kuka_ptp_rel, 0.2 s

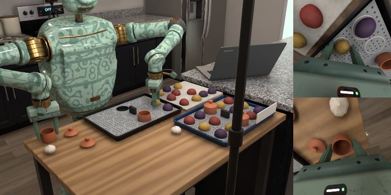R joints 121 78 -126 130 -123 90 -144, 359 -345 31, 0 0 -100, -21 -98 0, 60. L joints 110 39 -115 115 115 -84 132, 436 166 32, 0 1 -100, 56 -83 -1, 53. Torso joints 298. Base. Camera 1386 -701 596, -70 60 -39, 66 75 -3

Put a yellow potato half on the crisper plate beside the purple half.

R: GRIP(52.0)
L: PTP_REL {A1 -0.06, A2 0.01, A3 -0.03, A4 0.10, A5 -0.13, A6 0.06, A7 0.10}
L: GRIP(61.0)
